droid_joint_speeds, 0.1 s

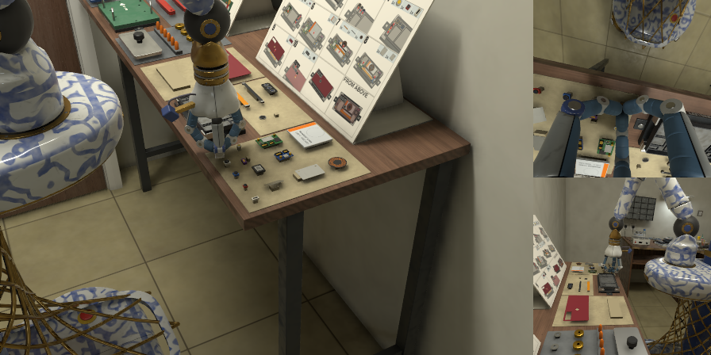R joints 23 29 2 134 -6 17 -87, 364 -117 813, 0 -1 -100, 30 95 -1, 4, tips 0 -9 133, 9 5 133, -9 5 133. Torso joints 526. Base. Camera 36 -980 1436, 36 72 -60, 89 -45 -2

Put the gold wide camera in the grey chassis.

[-0.01, -0.06, 0.01, 0.01, 0.01, 0.05, 0.01, 1.00, 0.000, 0.000, 0.000, 0.000, 0.000, 0.000, 0.000, 0.000, 0.000, 0.000, 0.000, 0.000, 0.00]
